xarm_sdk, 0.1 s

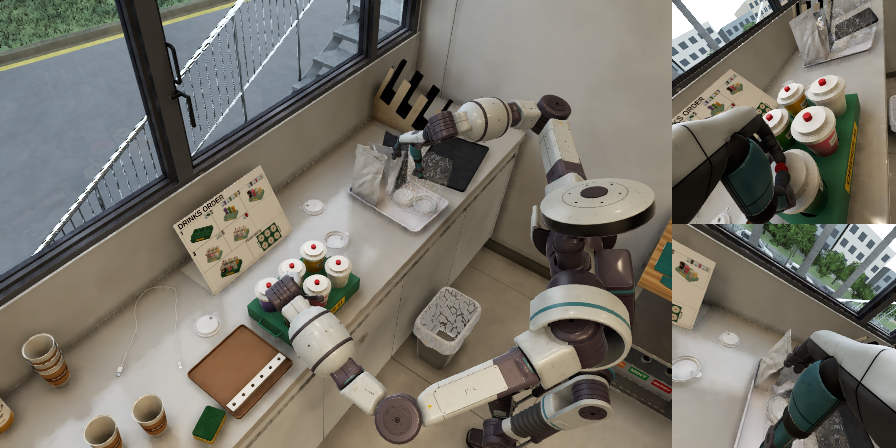R 583 -470 339, 0 -1 -100, 77 -64 0, 116, tips 21 -10 153, 30 126 155, 6 126 155. L 830 103 159, 2 -6 -100, -36 93 -6, 4, tips 24 -40 133, 27 -72 135, 9 -55 80. Base. Camera 431 1090 1579, 18 -68 -71, -96 -27 1
right.set_servo_cartesian([582.8, -470.2, 339.3, 180.0, 0.4, 50.5])
right.set_gripper_position(830)
right.move_thumb(21.2, -10.5, 152.9)
right.move_index(30.2, 125.9, 154.7)
right.move_middle(5.9, 126.3, 154.5)
left.set_servo_cartesian([829.6, 102.8, 158.9, -176.3, -0.4, -158.7])
left.set_gripper_position(26)
left.move_thumb(24.2, -39.6, 132.6)
left.move_index(26.9, -72.0, 135.3)
left.move_middle(8.9, -55.2, 80.0)
base.move(0.0, 0.0, 0.0)

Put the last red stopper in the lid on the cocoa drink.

right.set_servo_cartesian([583.2, -470.1, 339.4, 180.0, 0.4, 50.5])
right.move_thumb(20.9, -10.2, 152.8)
right.move_index(30.1, 125.7, 154.7)
right.move_middle(5.4, 126.6, 154.4)
left.set_servo_cartesian([829.5, 102.9, 150.9, -176.3, -0.4, -158.7])
left.set_gripper_position(0)
left.move_thumb(26.2, -50.6, 128.6)
left.move_index(28.9, -61.0, 130.3)
left.move_middle(8.9, -55.2, 79.8)
base.move(-0.1, -0.1, 0.0)
